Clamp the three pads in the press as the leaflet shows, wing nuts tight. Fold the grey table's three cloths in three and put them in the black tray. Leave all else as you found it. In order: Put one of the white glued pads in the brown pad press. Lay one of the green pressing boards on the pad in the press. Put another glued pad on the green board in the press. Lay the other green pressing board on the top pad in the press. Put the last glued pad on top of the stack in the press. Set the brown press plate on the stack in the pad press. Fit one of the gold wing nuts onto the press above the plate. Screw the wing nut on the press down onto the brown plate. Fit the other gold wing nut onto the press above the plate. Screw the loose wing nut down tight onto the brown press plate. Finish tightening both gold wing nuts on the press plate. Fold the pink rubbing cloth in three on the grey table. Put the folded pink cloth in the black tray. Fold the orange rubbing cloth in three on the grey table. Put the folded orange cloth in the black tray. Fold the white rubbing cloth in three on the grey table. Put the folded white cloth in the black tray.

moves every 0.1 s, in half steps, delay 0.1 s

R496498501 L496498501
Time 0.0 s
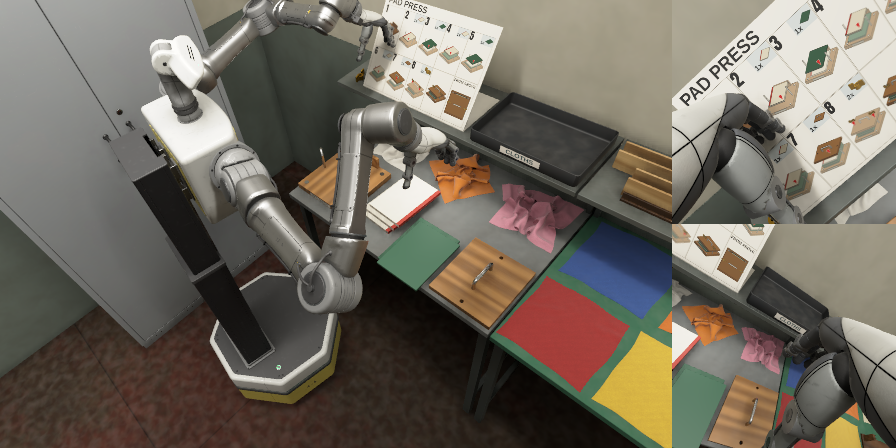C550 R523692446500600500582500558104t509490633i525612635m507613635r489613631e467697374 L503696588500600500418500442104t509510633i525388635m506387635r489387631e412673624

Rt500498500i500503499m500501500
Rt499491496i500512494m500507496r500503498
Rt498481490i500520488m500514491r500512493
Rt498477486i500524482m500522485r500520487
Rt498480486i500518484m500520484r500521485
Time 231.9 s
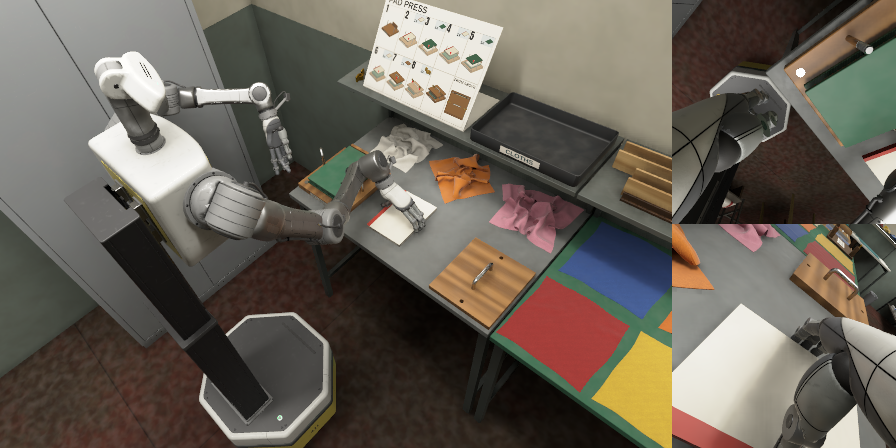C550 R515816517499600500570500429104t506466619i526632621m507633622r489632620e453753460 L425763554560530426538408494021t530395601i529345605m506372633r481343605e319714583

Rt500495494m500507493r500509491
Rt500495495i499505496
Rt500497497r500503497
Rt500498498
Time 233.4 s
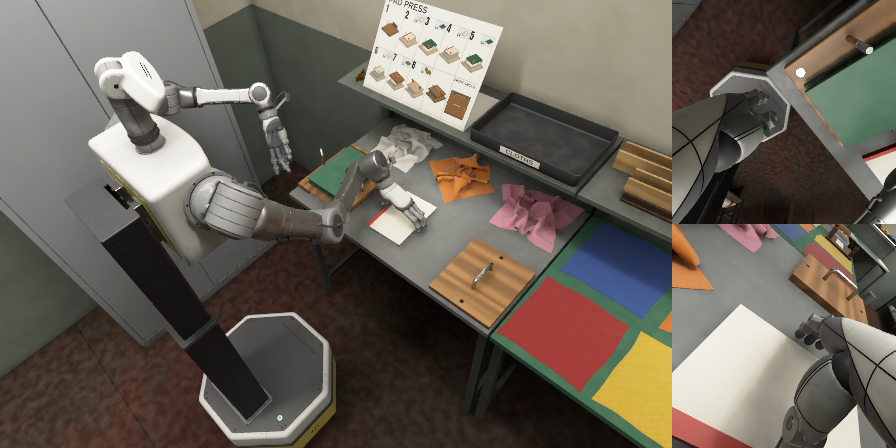C550 R515817517500600500570500429104t506461615i525639615m507639615r489641611e453753460 L425763554560530426538408494021t530395601i529345605m506372633r481343605e319714583

hold
R498484498
R498468498e511498496
R500460498
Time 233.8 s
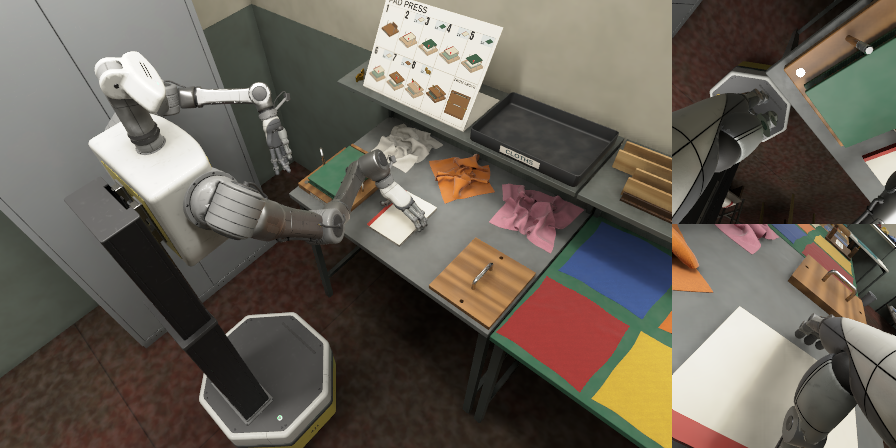C550 R515813517500600500570500429104t506461615i525639615m507639615r489641611e454753459 L425763554560530426538408494021t530395601i529345605m506372633r481343605e319714583

R501462496
R501466496
R499472496
R498484498
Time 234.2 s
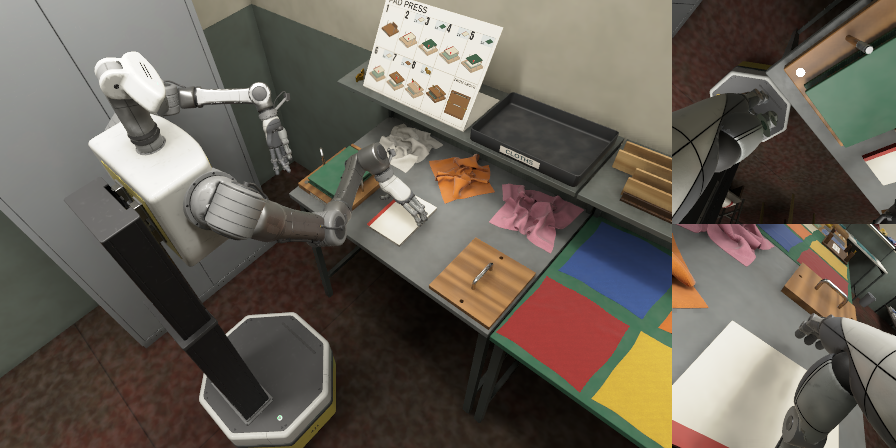C550 R515807517500600500570500429104t506461615i525639615m507639615r489641611e455753458 L425763554560530426538408494021t530395601i529345605m506372633r481343605e319714583

hold
R500498498
hold
Rt500501500
Rt501514509i501503499m499502501
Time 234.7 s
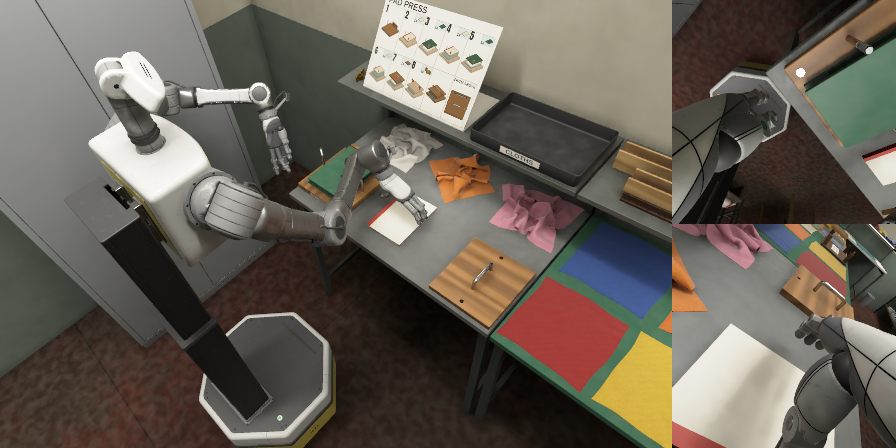C550 R515806517500600500570500429104t506461615i525639615m507640615r489641611e455753458 L425763554560530426538408494021t530395601i529345605m506372633r481343605e319714583

Rt506548521i502507497m499509501r499503500
Rt513590516i503512492m499519498r496507499
Rt520616487i503512491m499524492r494513496
Rt518593471m499514495r493511495
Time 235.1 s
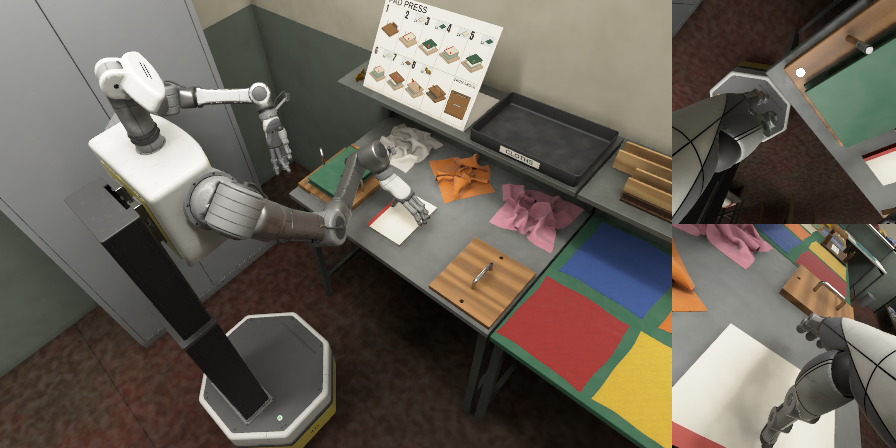C550 R515806517500600500570500429093t518547635i528651607m506660612r485649609e455753458 L425763554560530426538408494021t530395601i529345605m506372633r481343605e319714583

Rt512554470m499502501
Rm499500501r498502498
Rt502510490
Rm500491508
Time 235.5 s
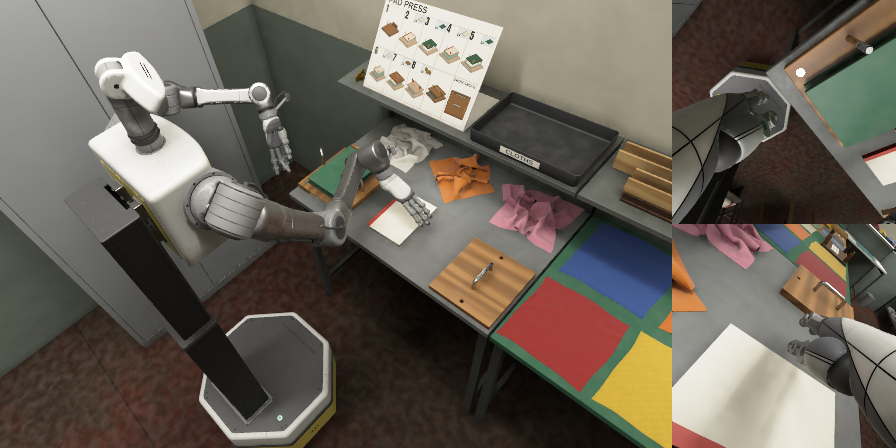C550 R515806517500600500570500429043t530601605i529655605m505665611r481656605e455753458 L425763554560530426538408494021t530395601i529345605m506372633r481343605e319714583

Rm501488511
Rm502488511
Rm501487510
Rm501487509
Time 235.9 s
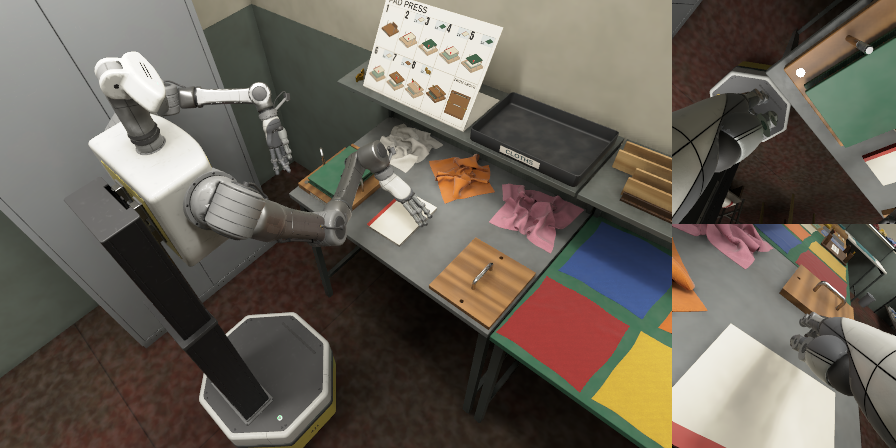C550 R515806517500600500570500429032t530605601i529655605m506650624r481656605e455753458 L425763554560530426538408494021t530395601i529345605m506372633r481343605e319714583

Rm500489507
Rm500492504
Rm500495502
Rm500496501
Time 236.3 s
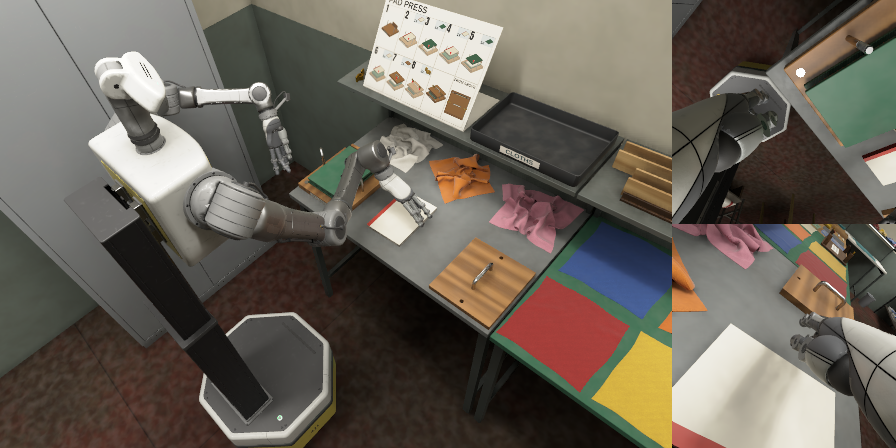C550 R515806517500600500570500429025t531605601i529655605m506637632r481656605e455753458 L425763554560530426538408494021t530395601i529345605m506372633r481343605e319714583

Rm500496501
Rm500496501
Rm500496501
Rm500496501
R498496498502500500500m500496500 L503498496
R498490498507500505500m500497500 L522494491505500495500
R500484498512500512500 L543488485510498491500
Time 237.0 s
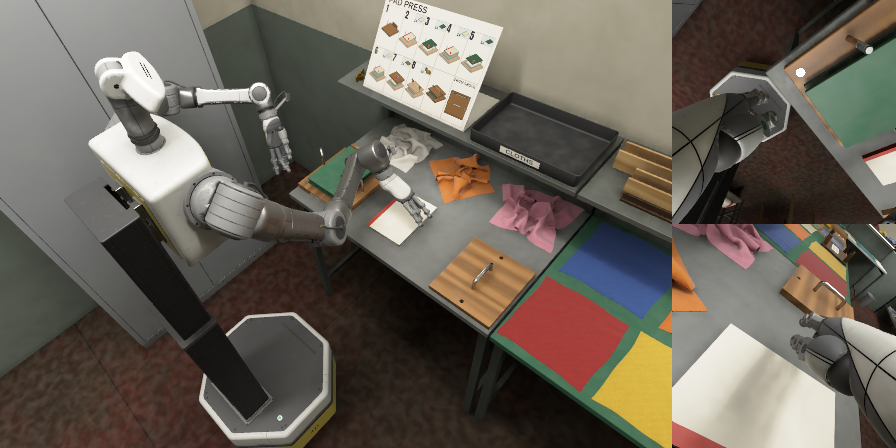C550 R515806517499600501570501429021t531605601i529655605m506629633r481656605e455754457 L426763554560530426538408494021t530395601i529345605m506372633r481343605e320714583

R501478496515500517500 L562484480512498488500
R501474496519500519500 L575482478514496486500
R501470496521500522500 L584482474515496484500
R501468496522500524500 L587482468514496486500
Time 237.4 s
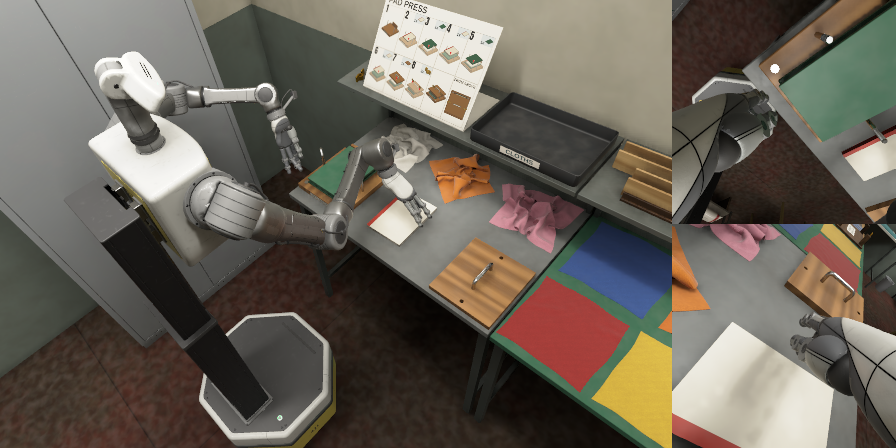C550 R514801518487598513569518430021t530605601i529655605m506628633r481656605e456755455 L439761551564530430530406486021t530395601i529345605m506372633r481343605e330715584

R501468496522500526500 L584488457512498490500
R503468494524500526500 L580494447507498493500
R505468493524500526500 L575500438
R508470489524500526500 L572500433
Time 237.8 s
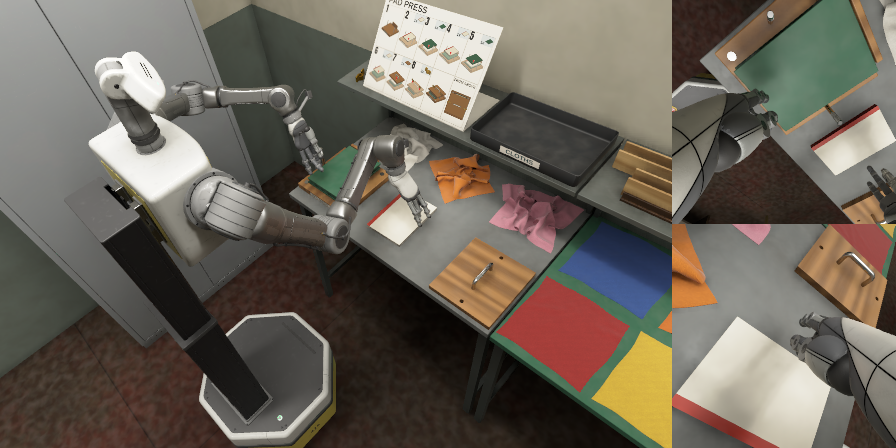C550 R514795518470591529563542435021t530605601i529655605m506628633r481656605e457755453 L457759542567530432523405480021t530395601i529345605m506372633r481343605e346718583

R508470489522498524500e521492493 L570502433
R508470489522498524500e529492485 L570502433
R508472487524500524500e536490480 L572502433
R510474488524500526500e539490476 L572504433
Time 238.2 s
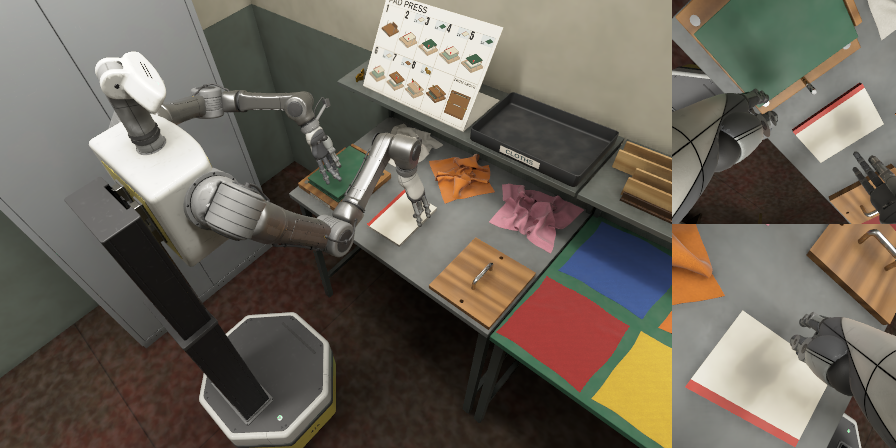C550 R515788517454578542555562444021t530605601i529655605m506628633r481656605e461754450 L472760528567530432523405480021t530395601i529345605m506372633r481343605e363720577

R513474486524500526500e541488474 L575506442
R513476484522500526500e541488472 L577512450
R513478484522500524500e540488470 L581518467
R513480484522500524500e538488470 L582526485
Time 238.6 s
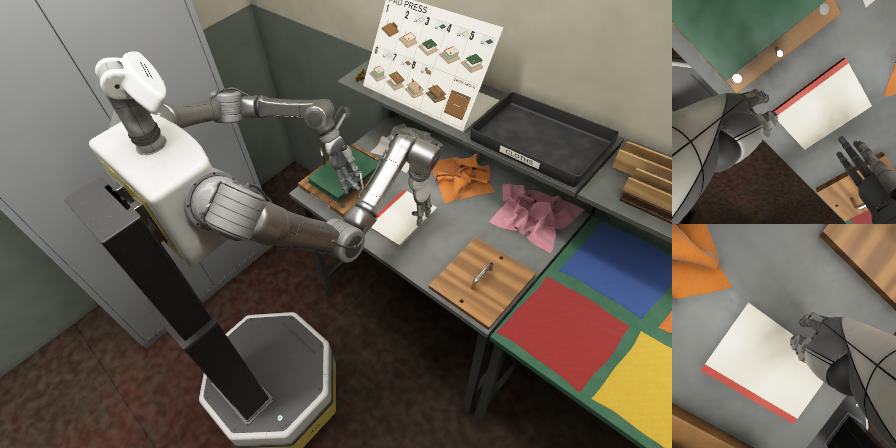C550 R517783515441560554541580456021t530605601i529655605m506628633r481656605e469753444 L488762517567530432523405480021t530395601i529345605m506372633r481343605e380721569

R513482486521500522500e536486469 L570534504
R510484488519500519500e535486471 L558540514
R508488487517500519500e533486471 L543542523
R508490489515500517500e531486473 L530538525
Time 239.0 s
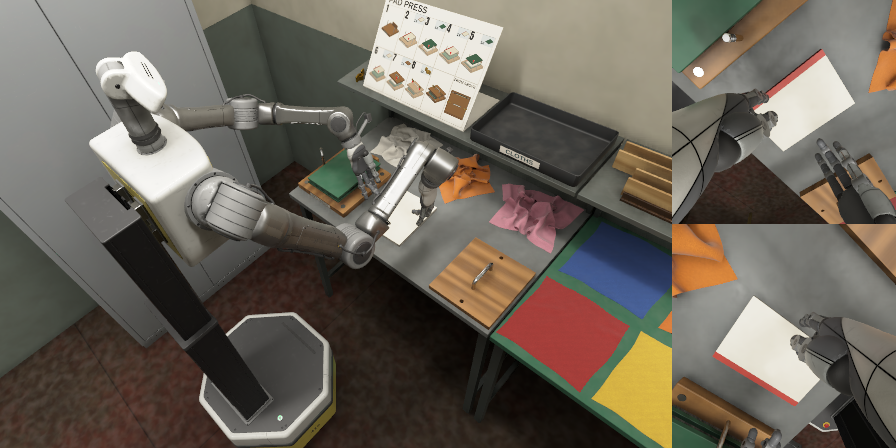C550 R520779513433542561528590468021t530605601i529655605m506628633r481656605e475751437 L503770518567531432523405480021t530395601i529345605m506372633r481343605e391723559

R508490491512500512500e526486478 L522532526
R505492493509500510500e521488485 L517528521
R501494494e513492494 L508516513
R498496498502500502500e508494499
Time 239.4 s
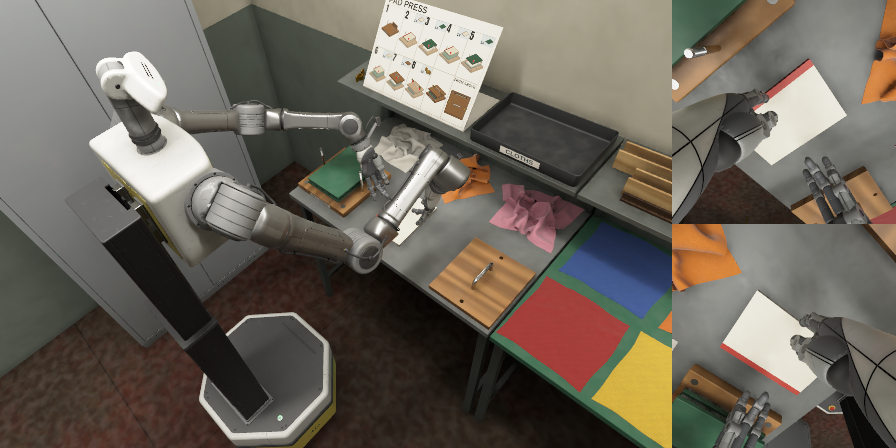C550 R521777511430531564520595475021t530605601i529655605m506628633r481656605e478749433 L508777522567530432523405480021t530395601i529345605m506372633r481343605e395724555

Re504494503
R496498499
hold
hold
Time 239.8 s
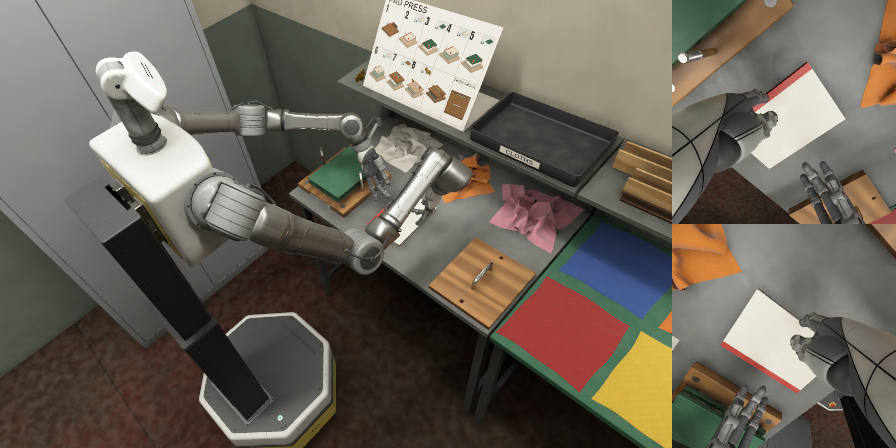C550 R521777511430531564519595476021t530605601i529655605m506628633r481656605e479749433 L509777523567531433523405480021t530395601i529345605m506372633r481343605e395724555

R496498501
L496496501
R494498501
hold
L496498499
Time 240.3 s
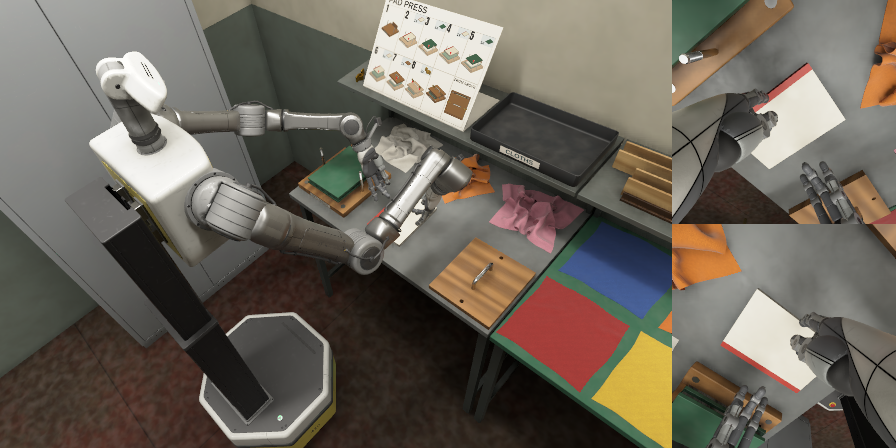C550 R521777511430531564519595476021t530605601i529655605m506628633r481656605e478749433 L508777523567531433523405480021t530395601i529345605m506372633r481343605e394724555

hold
Re514492490
R498496502e533482463
Re548470443
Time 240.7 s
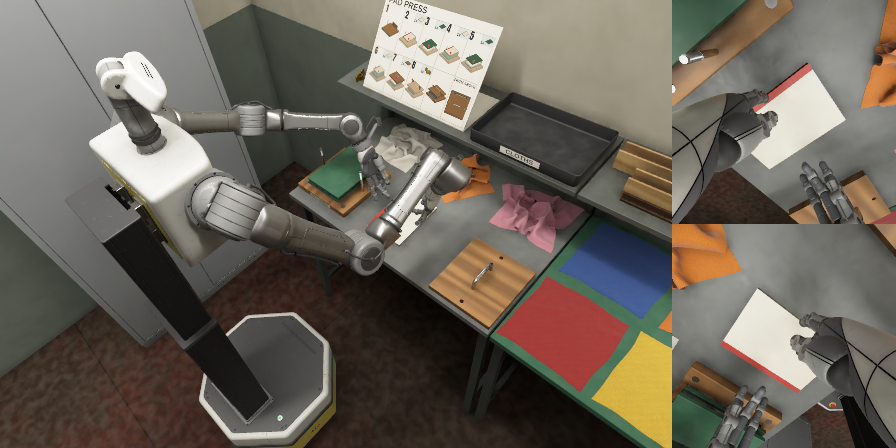C550 R521777512430531564520595476021t530605601i529655605m506628633r481656605e481748429 L508777523567531433523405480021t530395601i529345605m506372633r481343605e394724555

Re555460438
Re554452442
Re555444448
Re554436456
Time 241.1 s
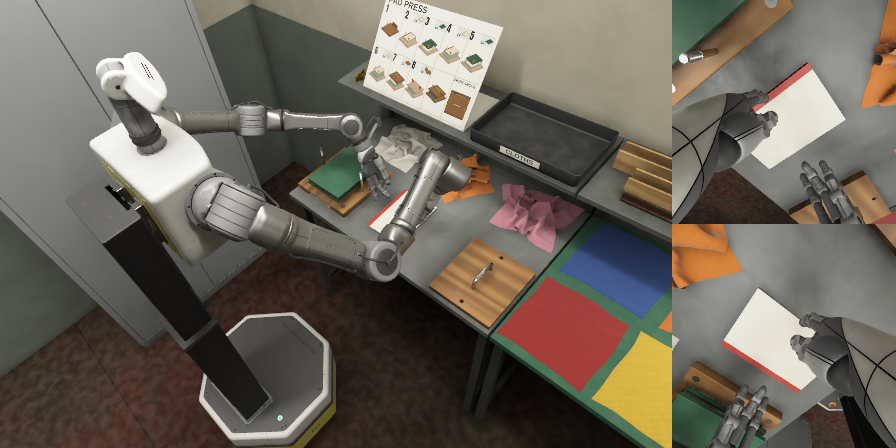C550 R521777512430531564520595476021t530605601i529655605m506628633r481656605e492739417 L508777523567531433523405480021t530395601i529345605m506372633r481343605e394724555

Re553432464
Re549428472
Re541434483
R499498496
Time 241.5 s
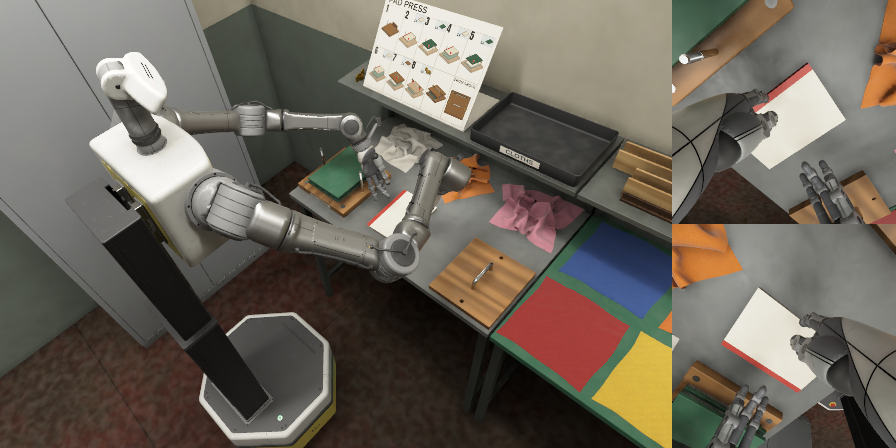C550 R521777512430530564519595476021t530605601i529655605m506628633r481656605e501726410 L508777523567531433523405480021t530395601i529345605m506372633r481343605e394724556

hold
hold
hold
R496512501 L496514499
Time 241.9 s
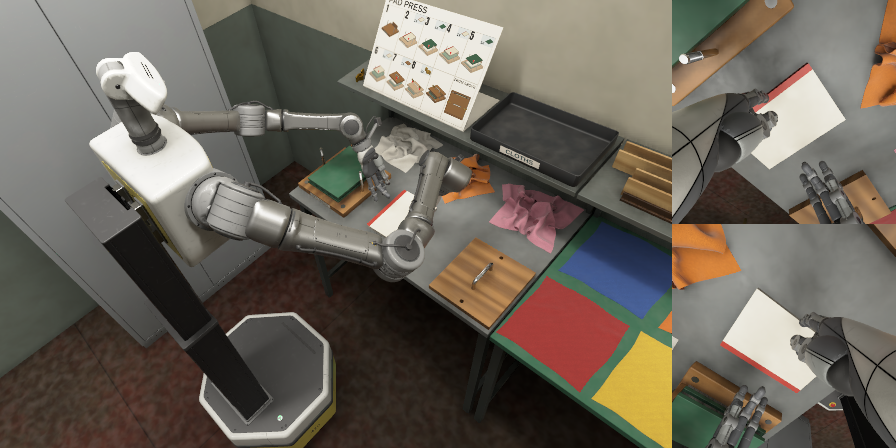C550 R521777511430531564519595476021t530605601i529655605m506628633r481656605e502724409 L508777523567531433523405480021t530395601i529345605m506372633r481343605e394724555

R496530501 L496530499
R496542501 L496542499
R498544500 L498544500
R496540499e495510519 L498540500
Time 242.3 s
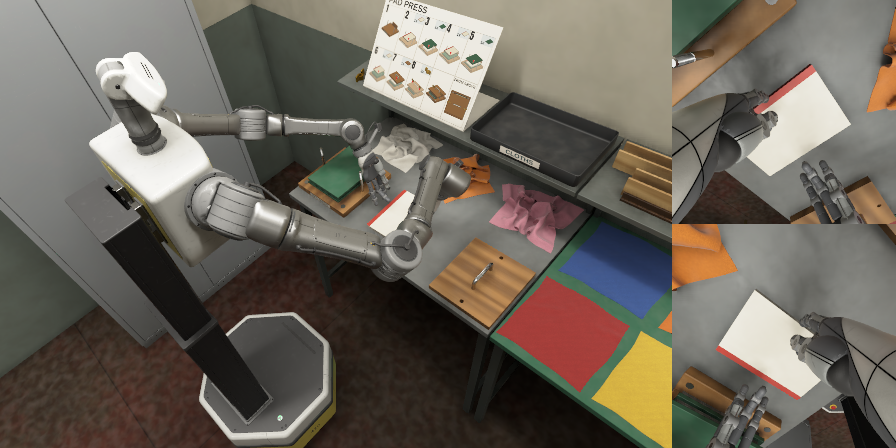C550 R521785511430530564519595476021t530605601i529655605m506628633r481656605e500728411 L508785523567530432523405480021t530395601i529345605m506372633r481343605e395727552

R496534499 L496534499
R496526499 L496526499
R496520499 L496520499
R496510499
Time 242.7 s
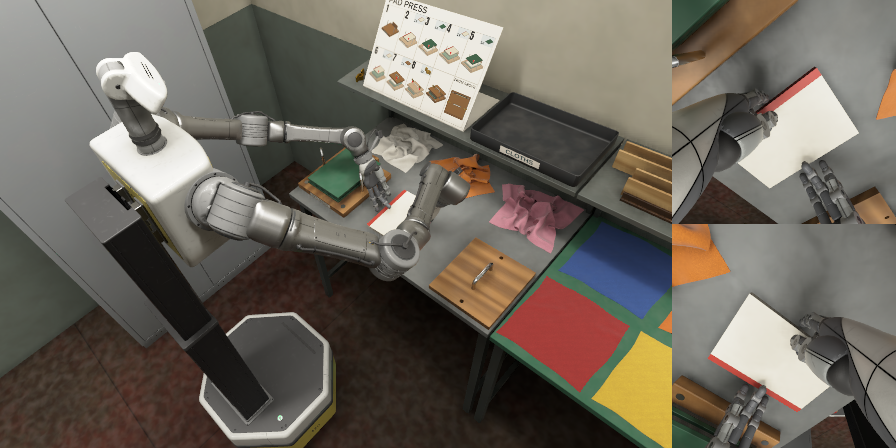C550 R521792511430530564519595476021t530605601i529655605m506628633r481656605e499729413 L508792523567530432523405480021t530395601i529345605m506372633r481343605e396730549

hold
L498498500
hold
hold
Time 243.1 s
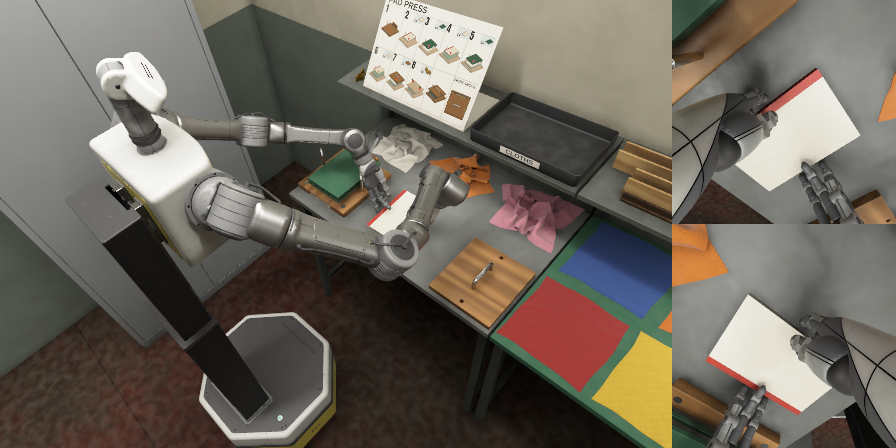C550 R521792511430531564519595476021t530605601i529655605m506628633r481656605e499729413 L509792523567531433524405480021t530395601i529345605m506372633r481343605e396730548

R493498505 L501496494
R488498510 L506496489
R484496511 L508496487
R484496511 L508498487
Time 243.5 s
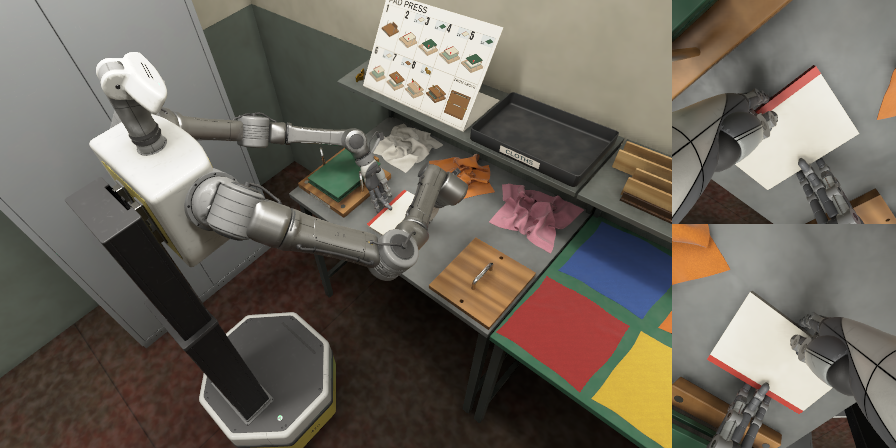C550 R520792513430531564519595476021t530605601i529655605m506628633r481656605e499730414 L510792522567531433524405480021t530395601i529345605m506372633r481343605e397730547

R486498510 L508498489
R486498512 L508498487
R484498511 L508498487r501502502
R484498511r500498503 L509498485r501503504
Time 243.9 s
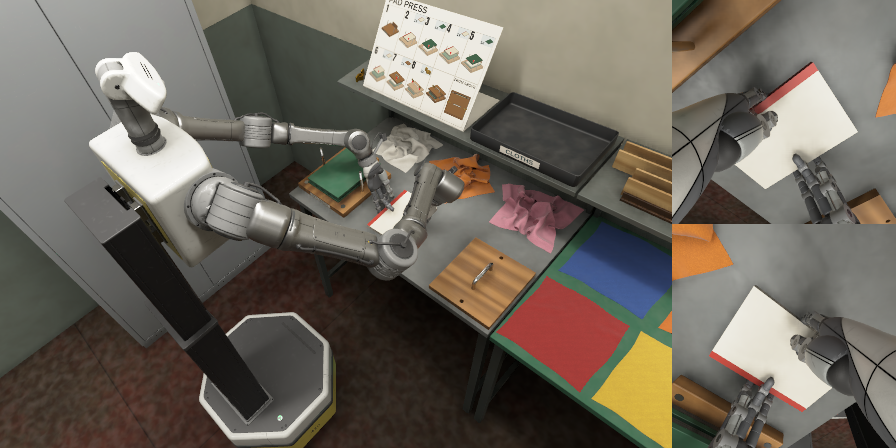C550 R518792514430533564521594474022t530605601i529658600m506628633r481659601e499730414 L512792520567533433525406479022t530395601i529342601m506372633r480340602e400728545

R486498510 Lr501504505
hold
hold
hold
R489490506 L501488492
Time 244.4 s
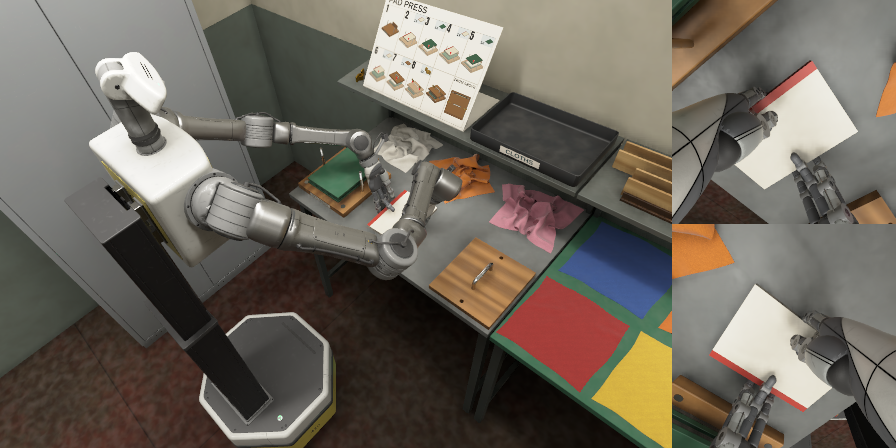C550 R517792515431534563522594474023t530605601i529659599m506628633r481660600e499730415 L512792520566534433526406478023t530395601i529341599m506372633r480340600e401727544

R489480506 L501478492
R491468507 L501464492i500504505
R489456506 L499454492r500506507
R487446508 L497446491
